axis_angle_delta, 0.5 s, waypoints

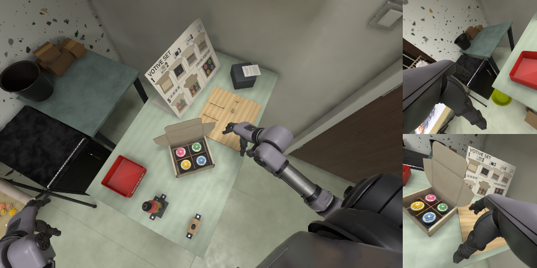R 327 -295 179, 0 23 -97, 99 -11 -3, 96, tips 15 -12 123, 26 106 124, 5 106 125, -11 40 66, -27 38 60. L 487 387 229, 0 0 -100, -100 0 0, 96, tips 15 12 123, 26 -105 124, 5 -106 125, -11 -40 66, -27 -37 60. Base. Camera 205 -33 930, 29 -22 -93, -60 -80 0

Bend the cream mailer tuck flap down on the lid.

right position: 0.0 0.0 0.0; rotation: -0.94 0.35 0.02 0.2; gripper: 9.6; thumb: 0.0 0.0 0.0; index: 0.0 -0.1 0.0; middle: 0.0 0.0 0.0; ring: 0.0 0.1 -0.1; little: 0.0 0.0 -0.1
left position: 0.0 0.0 0.0; rotation: -0.76 -0.64 -0.02 0.2; thumb: 0.0 0.0 0.0; ring: 0.0 0.0 0.0; little: 0.0 0.1 0.1
base: 7.2 1.3 -15.6
